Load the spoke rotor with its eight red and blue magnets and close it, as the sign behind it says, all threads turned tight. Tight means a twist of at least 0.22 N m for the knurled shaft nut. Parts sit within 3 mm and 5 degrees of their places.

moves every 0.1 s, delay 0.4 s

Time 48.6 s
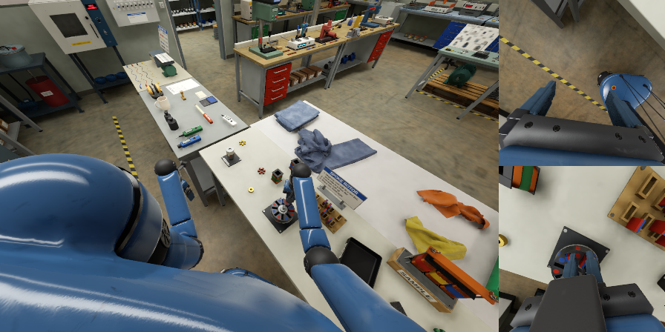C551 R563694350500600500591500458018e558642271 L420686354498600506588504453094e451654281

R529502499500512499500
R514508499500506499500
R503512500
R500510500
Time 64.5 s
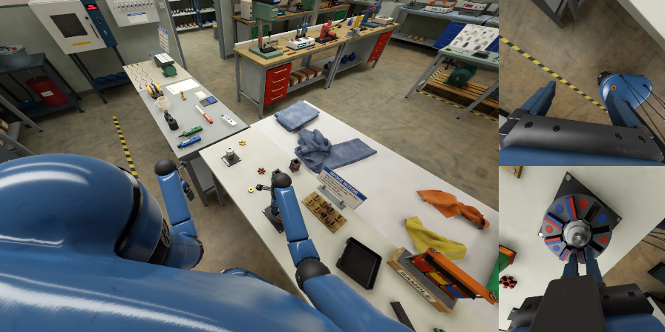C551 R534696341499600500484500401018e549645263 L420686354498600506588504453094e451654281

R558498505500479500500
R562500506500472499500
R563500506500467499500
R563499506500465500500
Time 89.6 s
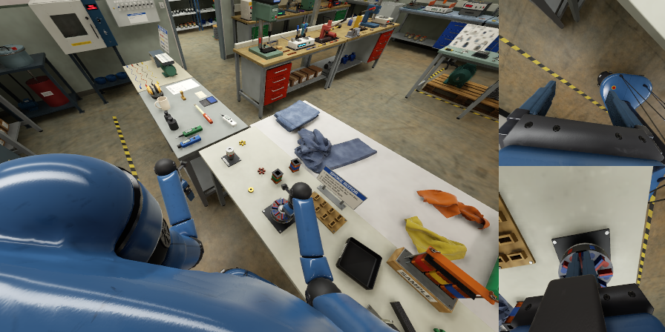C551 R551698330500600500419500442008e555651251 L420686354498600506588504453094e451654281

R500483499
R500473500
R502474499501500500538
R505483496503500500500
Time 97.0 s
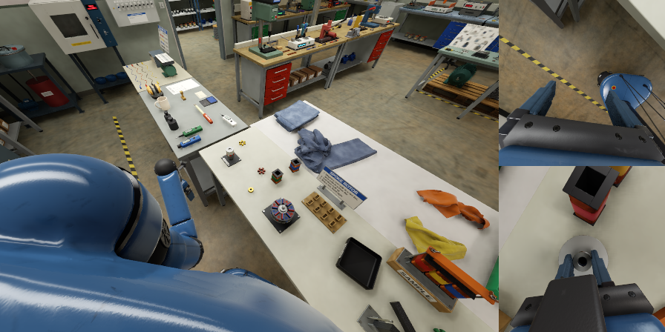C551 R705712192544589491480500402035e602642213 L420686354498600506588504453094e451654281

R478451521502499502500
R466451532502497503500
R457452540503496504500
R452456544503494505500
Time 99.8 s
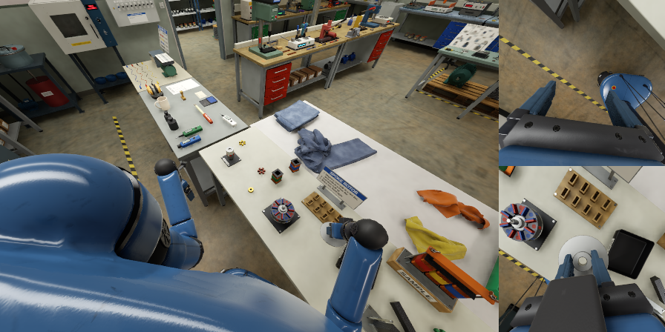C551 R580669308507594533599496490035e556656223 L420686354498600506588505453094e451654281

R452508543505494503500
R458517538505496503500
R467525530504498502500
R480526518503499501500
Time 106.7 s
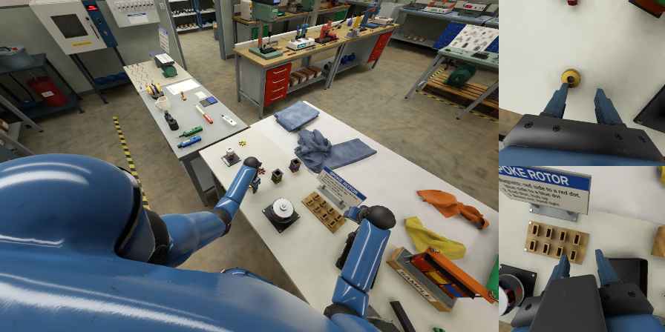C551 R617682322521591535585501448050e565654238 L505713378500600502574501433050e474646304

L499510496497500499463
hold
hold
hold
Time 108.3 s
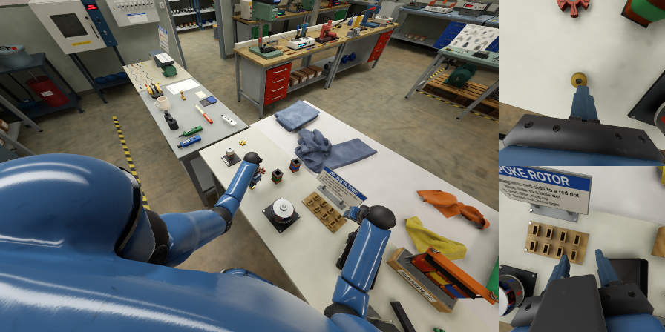C551 R617681321521591535585500448050e565654237 L506706380500600500574500432012e475644307

L500500500
hold
hold
L498502500
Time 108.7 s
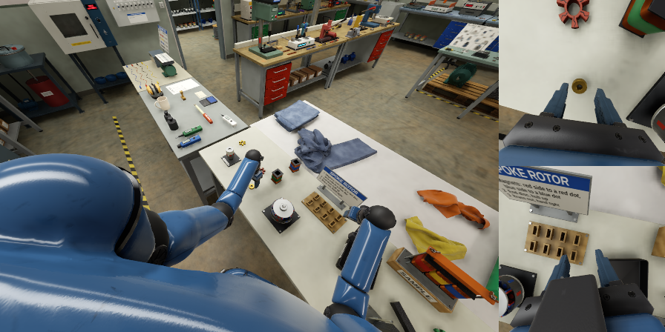C551 R617682321521591535585500448050e565654236 L507706382500600500574500432050e476643308

L497506500
L496512499
L496517499
L498517500
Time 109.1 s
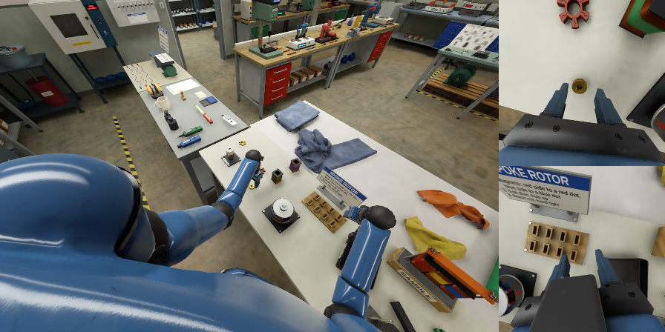C551 R617682321521591535585500448050e565654236 L507706382500600500574500432050e476643308

L500513500
L500508500
hold
hold
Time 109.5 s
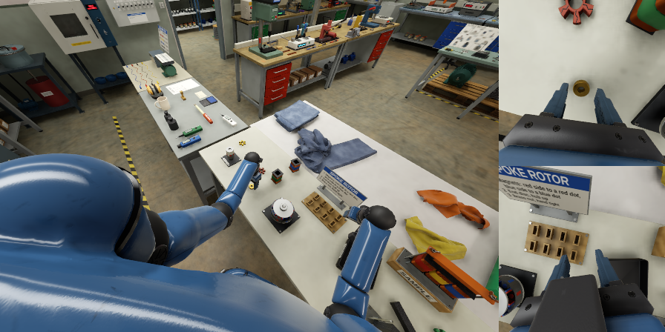C551 R617682321521591535585500448050e565654236 L506712382500600500574500432050e475643309

L500499500500500500460
L500500500500500500460
L500500500500500500460
L500500500500500500460
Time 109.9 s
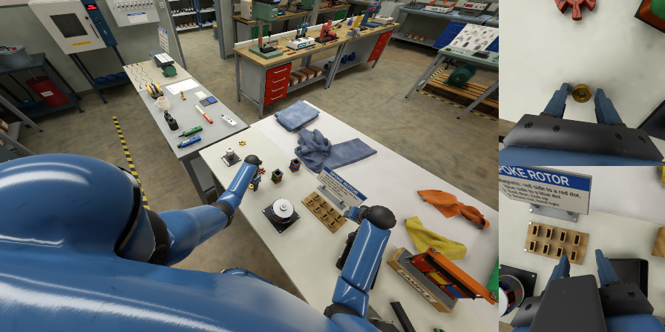C551 R617682321521591535585500448050e565654236 L506715382500600500574500432050e475643309

L500500500500500500466
hold
hold
hold
hold
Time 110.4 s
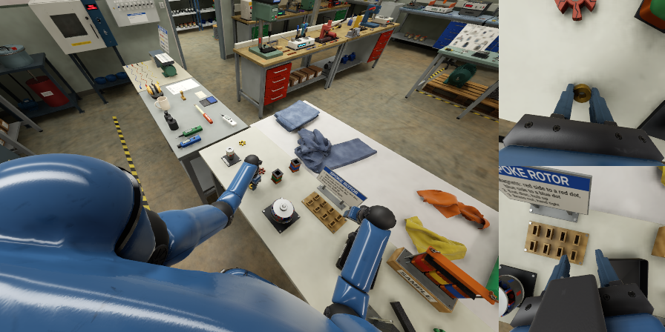C551 R617682321521591535585500448050e565654236 L506715382500600500574500432031e475643309

hold
L500495500
L500487500
L500474499
L501461498
L508454491500501501500
L516454482500503501500
L527460470499506500500
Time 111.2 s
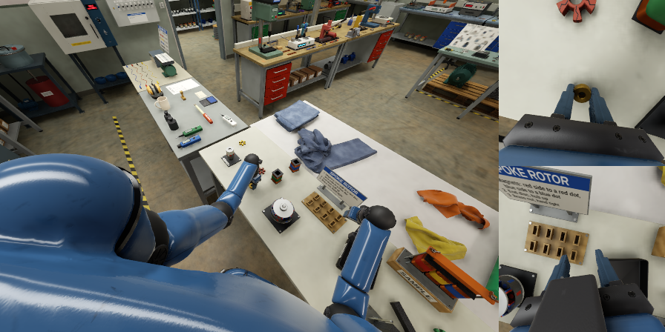C551 R617682321521591535585500448050e565654236 L506711382500600500574500432031e475643308

L537468461499508500500
L542482455499510500500
L543494452499512500500
L543499452499512500500
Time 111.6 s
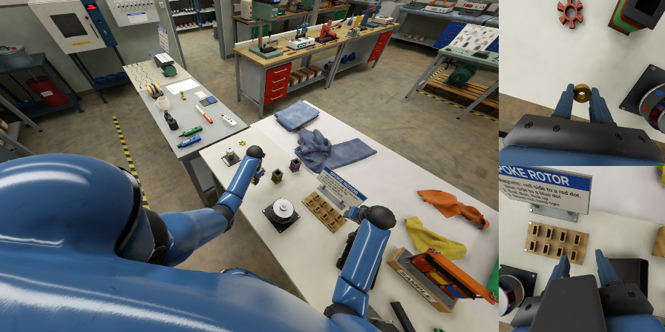C551 R617682321521591535585500448050e565654236 L511692376500600501572501430031e477645304

L542500454500511500500
L537501460500509500500
L530502467499506500500
L519502480499503499500
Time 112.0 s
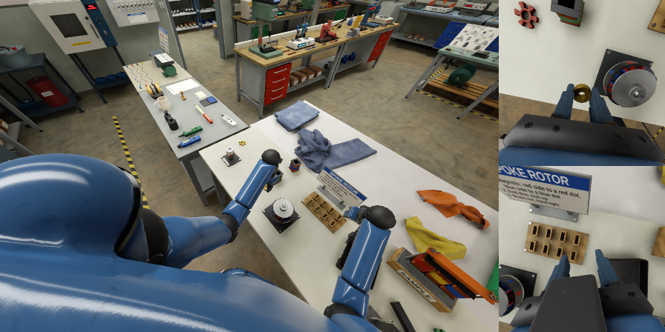C551 R617682321521591535585500448050e565654236 L529685357500600500560500420031e482647295

L508502491500502499500
hold
L500500500
hold
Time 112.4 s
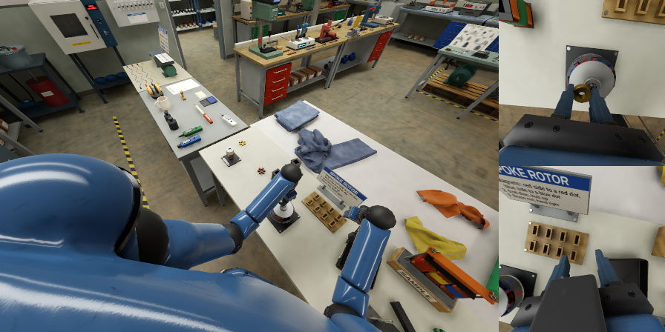C551 R616682321521591535585500448050e565654237 L544686340500600500550500413031e485648290

hold
hold
L500500500
hold
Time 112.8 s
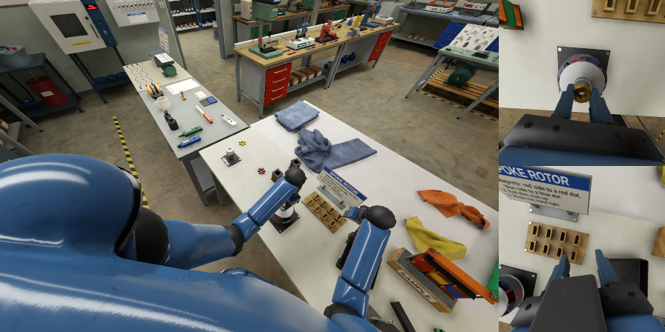C551 R617682321521591535585500448050e565654236 L545686339500600500549500413031e486648289

hold
L499501499
hold
L500503499
L500505499
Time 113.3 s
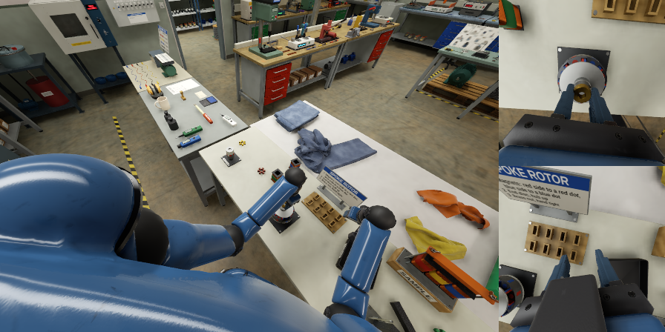C551 R617682321521591535585500448050e565654236 L544687340500600500549500413031e485648289

L500505499
L500504500
hold
hold
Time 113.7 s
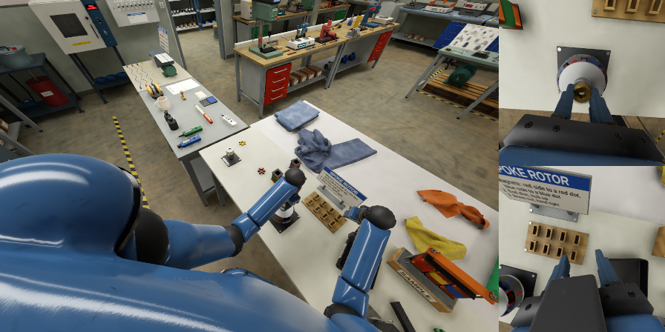C551 R617682321521591535585500448050e565654236 L544688339500600500549500413031e485648289

hold
L500501500500507500500
L500501500500517500500
L500501500500533500500
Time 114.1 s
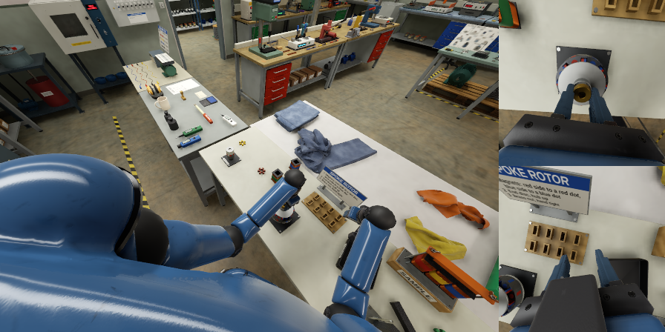C551 R617682321521591535585500448050e565654237 L544689339500600500549500413031e485648289

L500502500500547500500
L500502500500555500500
L500502500500558500500
L500502500500558500500
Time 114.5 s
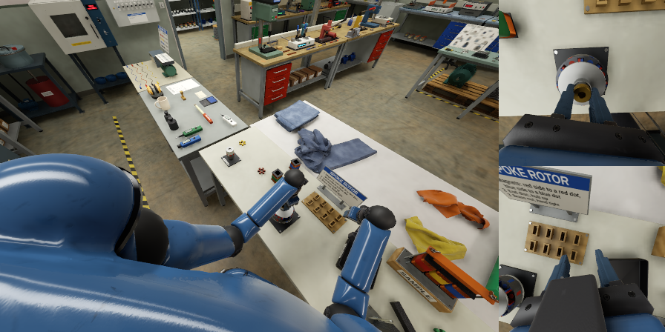C551 R617682321521591535585500448050e565654237 L544689339500600500524500403031e485648289

L500502500500558500500
L500502499500558500500
L500502499500559501500
L500502499500559501500
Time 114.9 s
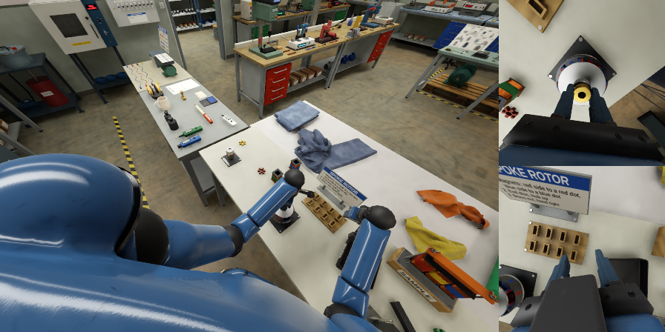C551 R617682321521591535585500448050e565654237 L544689340500600500443500418031e485648289

L500502499500558500500
L500502499500558500500
L500502499500558501500
L500502499500558501500
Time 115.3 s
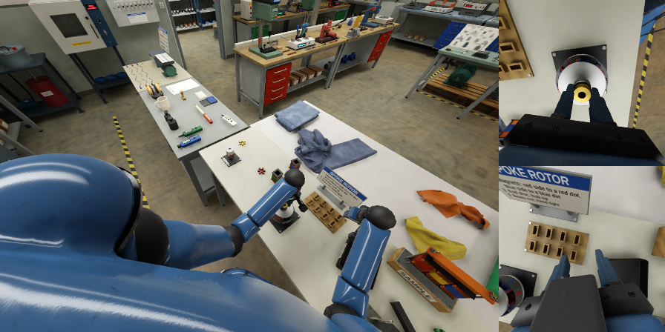C551 R617682321521591535585500448050e565654236 L545689339500600500400500491031e485648289

L499502499500558501500
L499502499500559501500
L499502499500559501500
L499502500500558501500
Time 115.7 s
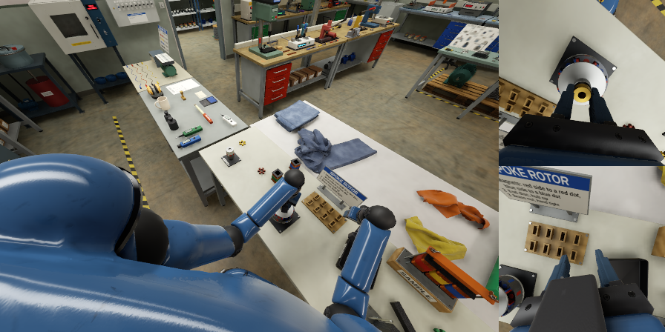C551 R617682321521591535585500448050e565654237 L545689339500600500429500570031e485648289

L499502500500558500500
L499502500500558500500
L499502500500558501500
L499502500500558500500
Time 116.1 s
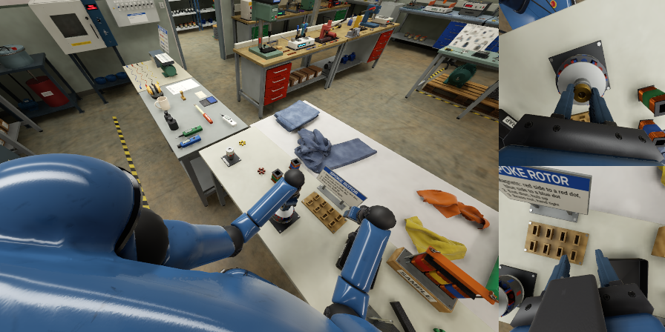C551 R617682321521591535585500448050e565654237 L545689339500600500509500600031e485648289

L500502500500558500500
L500502500500559500500
L500502500500559500500
L500502500500557500500
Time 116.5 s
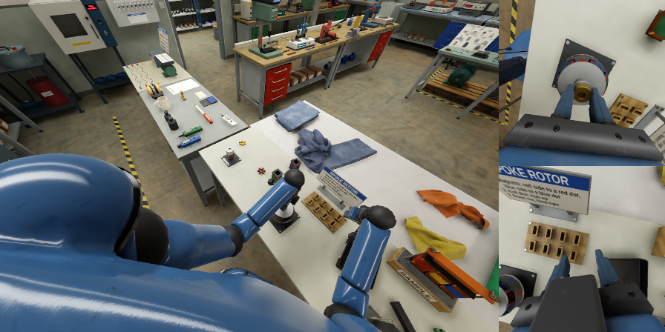C551 R617682321521591535585500448050e565654237 L544689339500600500582500558031e485648289

L500502500500553500500
L500501500500540500500
L500501500500524500500
L500501500500512500500
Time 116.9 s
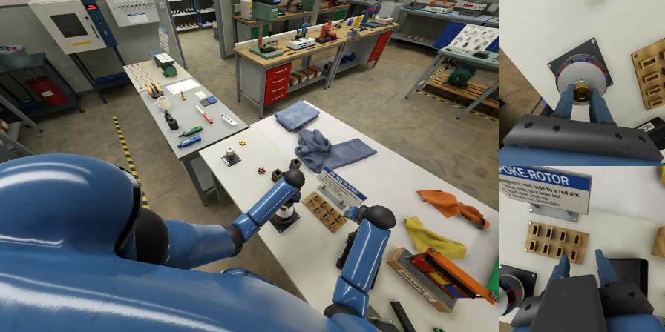C551 R617682321521591535585500448050e565654237 L545689339500600500597500475031e485648289

hold
hold
L500501500500500500510
L500501500500500500508
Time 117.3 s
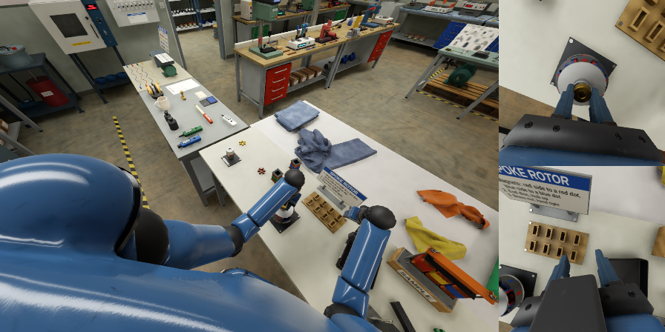C551 R617682321521591535585500448050e565654237 L544689339500600500578500438031e485648289

hold
L500501500500499500500
L500500500500493500500
L500499500500484500500
L500499500501468500500
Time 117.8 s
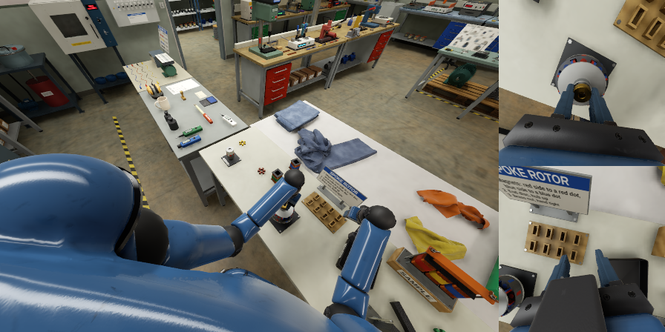C551 R617682321521591535585500448050e565654237 L544690339500600500578500437039e485648289

L500499500501453500500
L500500500500445500500
L500500500500443500500
L500500500500443500500
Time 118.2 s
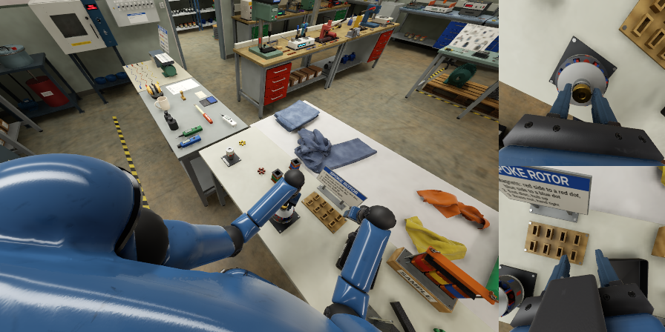C551 R617682321521591535585500448050e565654236 L544690339500600500595500470039e485648289

L500500500500443500500
L500500500500442500500
L499499500500442500500
L499499499500443500500
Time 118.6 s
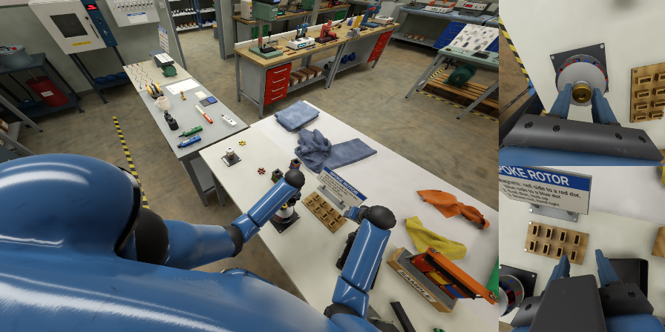C551 R617682321521591535585500448050e565654236 L544690339500600500590500543039e485648289

L500500499500443500500
L500500500501443500500
L500500500501442500500
L500500500500442499500
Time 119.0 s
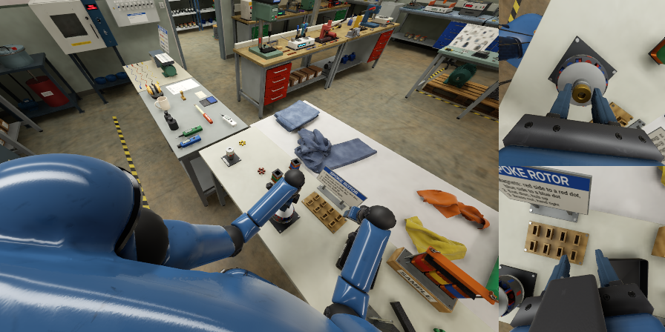C551 R617682321521591535585500448050e565654236 L544689339500600500514500599039e485648289

L500500500500443499500
L500499500500443500500
L500499500500442500500
L500500500500442500500
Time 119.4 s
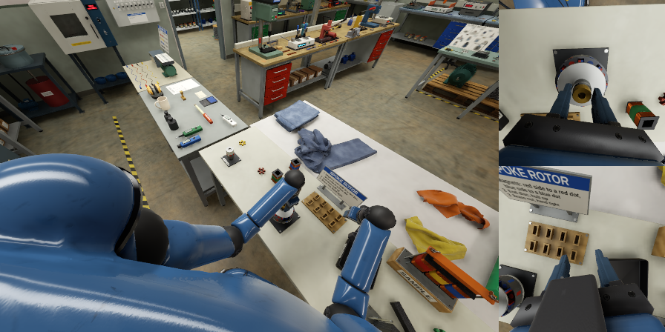C551 R617682321521591535585500448050e565654236 L544690339500600500442500581039e485648289

L500500500500443500500
L500500500500443500500
L500500500500442499500
L500499500500442499500
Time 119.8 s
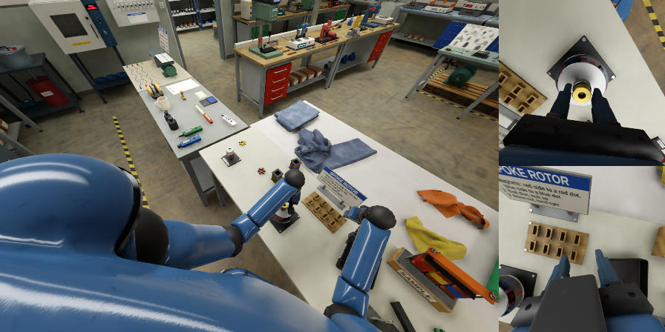C551 R617682321521591535585500448050e565654236 L544690339500600500400500507039e485648289

L499499499500443500500
L500500499500443500500
L500500500500443500500
L500500500500443500500
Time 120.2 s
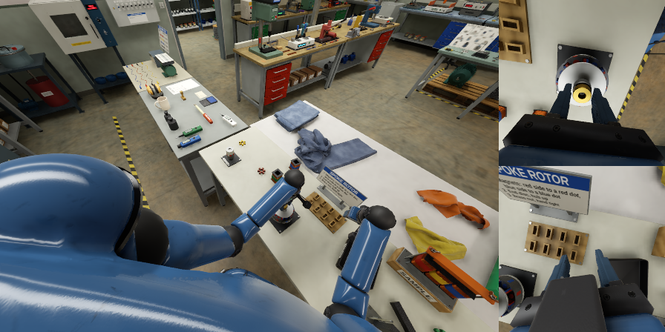C551 R617682321521591535585500448050e565654236 L544690339500600500431500428039e485648289

L500500500500447500461
L500500500500461500500
L500499500500477500500
L500499500500489500500
